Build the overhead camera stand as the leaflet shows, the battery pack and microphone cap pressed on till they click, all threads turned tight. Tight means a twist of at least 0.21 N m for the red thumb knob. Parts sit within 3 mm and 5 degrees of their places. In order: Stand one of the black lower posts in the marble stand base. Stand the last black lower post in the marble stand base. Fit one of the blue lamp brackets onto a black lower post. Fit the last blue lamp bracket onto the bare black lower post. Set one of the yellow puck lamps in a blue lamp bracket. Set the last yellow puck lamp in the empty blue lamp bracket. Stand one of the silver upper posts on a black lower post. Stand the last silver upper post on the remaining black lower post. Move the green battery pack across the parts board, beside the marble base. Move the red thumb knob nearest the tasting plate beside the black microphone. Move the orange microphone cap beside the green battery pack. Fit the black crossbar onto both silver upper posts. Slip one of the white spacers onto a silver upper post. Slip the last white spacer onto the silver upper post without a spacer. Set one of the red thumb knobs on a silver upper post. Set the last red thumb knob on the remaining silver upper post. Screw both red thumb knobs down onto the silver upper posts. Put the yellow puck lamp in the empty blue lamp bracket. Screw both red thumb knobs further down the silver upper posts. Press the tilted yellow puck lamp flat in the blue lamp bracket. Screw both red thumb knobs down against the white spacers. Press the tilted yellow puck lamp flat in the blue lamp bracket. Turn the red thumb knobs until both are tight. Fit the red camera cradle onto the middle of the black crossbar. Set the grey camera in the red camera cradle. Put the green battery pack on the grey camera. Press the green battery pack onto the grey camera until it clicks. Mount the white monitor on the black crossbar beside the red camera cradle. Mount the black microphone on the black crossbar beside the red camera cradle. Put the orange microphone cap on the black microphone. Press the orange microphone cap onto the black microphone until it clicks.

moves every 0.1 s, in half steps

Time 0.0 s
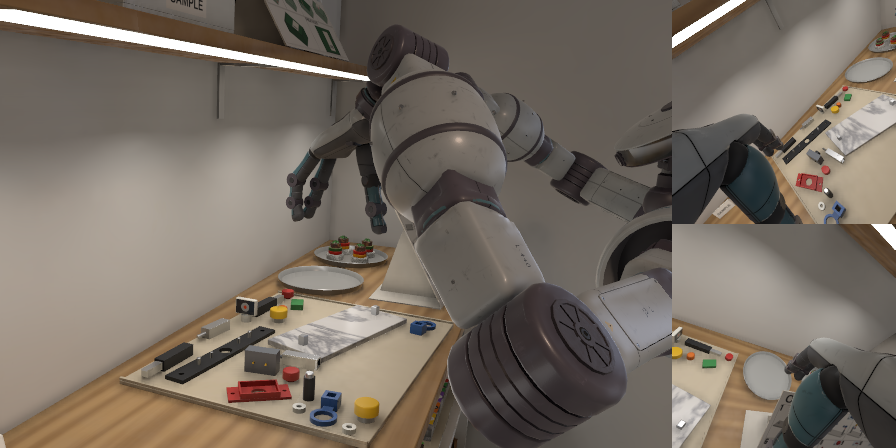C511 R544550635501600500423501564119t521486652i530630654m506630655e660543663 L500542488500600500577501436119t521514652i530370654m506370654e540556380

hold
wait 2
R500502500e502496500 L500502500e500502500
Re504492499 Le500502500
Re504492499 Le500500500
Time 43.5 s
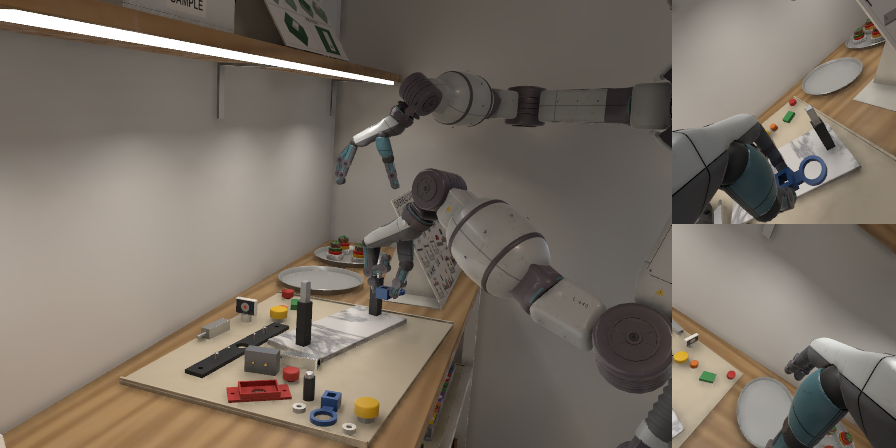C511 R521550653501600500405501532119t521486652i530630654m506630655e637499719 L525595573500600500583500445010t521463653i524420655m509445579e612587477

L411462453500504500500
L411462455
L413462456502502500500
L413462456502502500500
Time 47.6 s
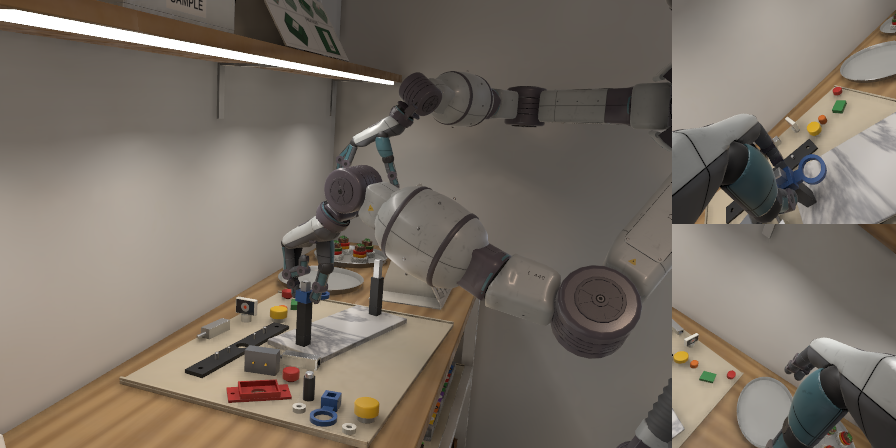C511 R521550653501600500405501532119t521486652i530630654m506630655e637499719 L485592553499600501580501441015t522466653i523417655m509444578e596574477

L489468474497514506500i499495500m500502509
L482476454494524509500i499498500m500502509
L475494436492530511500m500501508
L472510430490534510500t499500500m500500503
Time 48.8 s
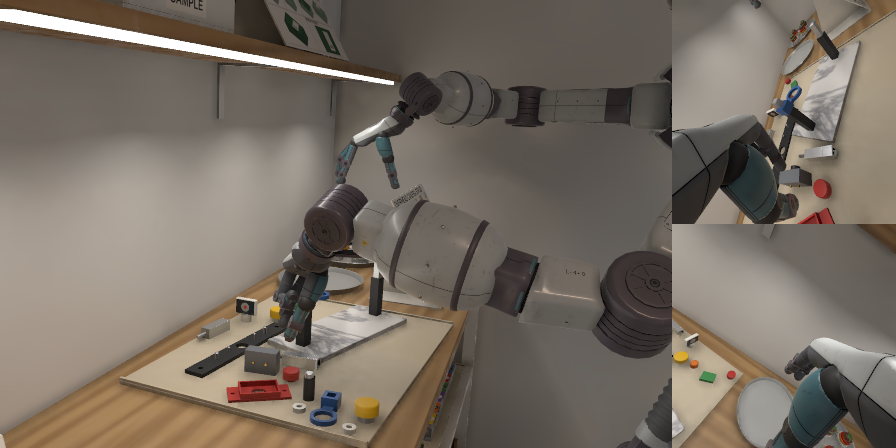C511 R521550653501600500405501532119t521486652i530630654m506630655e637499719 L480598516469595496524503403022t521471653i522413655m509446593e603563454

L539526440497536514500
L545528441497536516500
L551528442497538516500
L555528445497536514500
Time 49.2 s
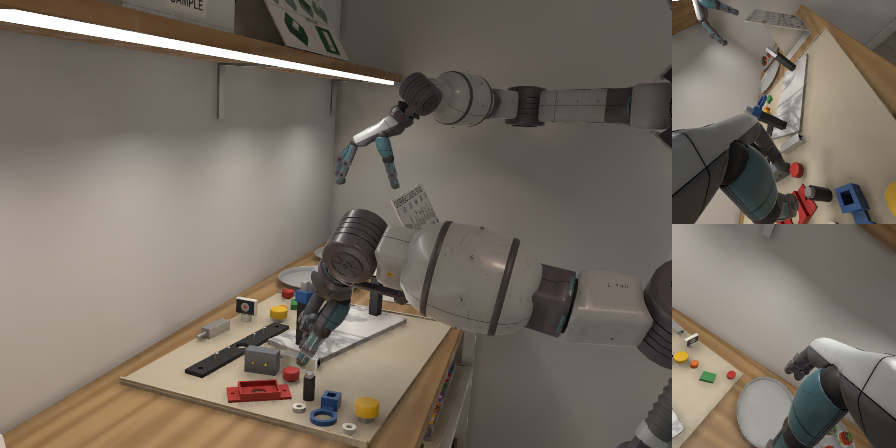C511 R521550653501600500405501532119t521486652i530630654m506630655e637499719 L489603504458591503497502400022t521471653i522413655m509446593e613563444

L552524449500534512500
L549524454500530512500
L537518466501522508500
L524512478499514506500
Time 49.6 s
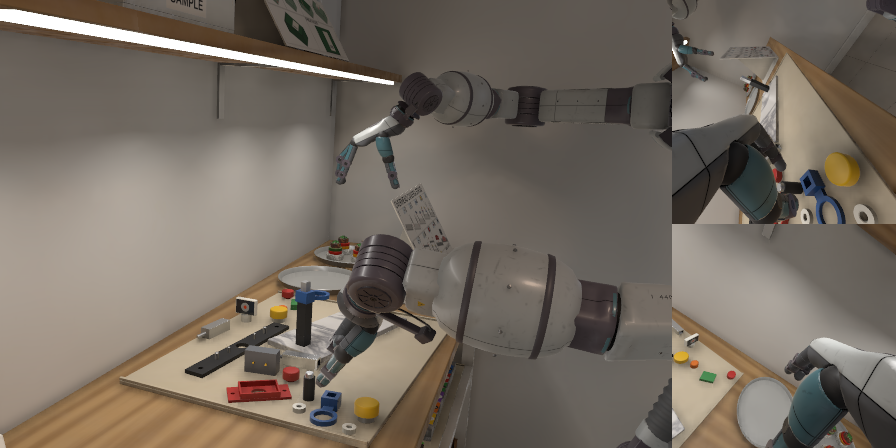C511 R521550653501600500405501532119t521486652i530630654m506630655e637499719 L499608495452587513475501403022t521471653i522413655m509446593e623562437

L512506490498508502500
L505502497
hold
hold
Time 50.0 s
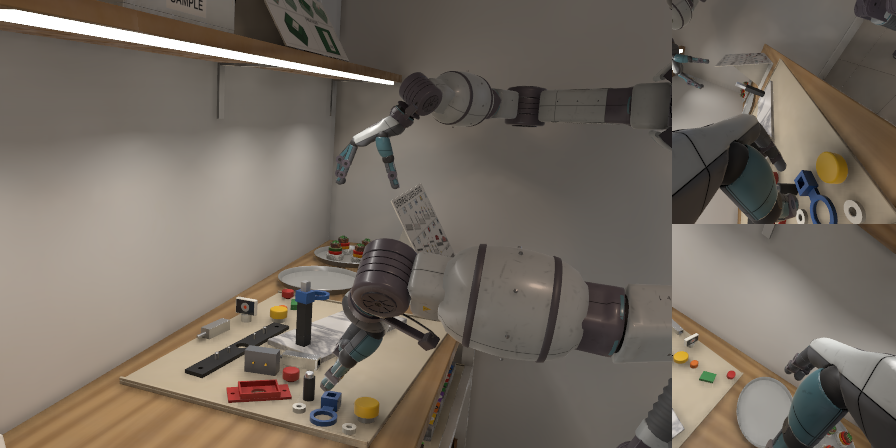C511 R521550654501600500405501532119t521486652i530630654m506630655e637498719 L500608493451586514472499404022t521471653i522413655m509446593e624562436

L500512500
L498524500502498500500
L498534502
L500534500t500499500i500502500
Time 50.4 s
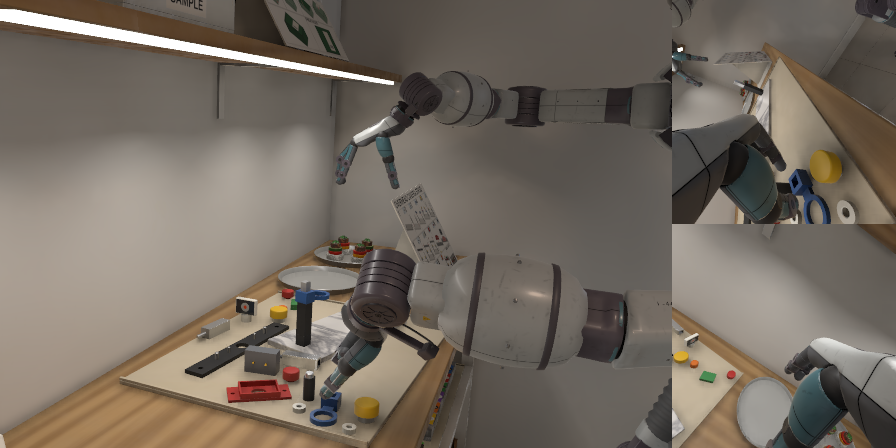C511 R521550653501600500405501532119t521486652i530630654m506630655e637499719 L500612493451586514473500404022t521471653i522413655m509446593e624564437

L500530502t500496500i500505500
L500524500t500496500i501505500
L500512500t500496500i501505500
Lt500496500i501505500
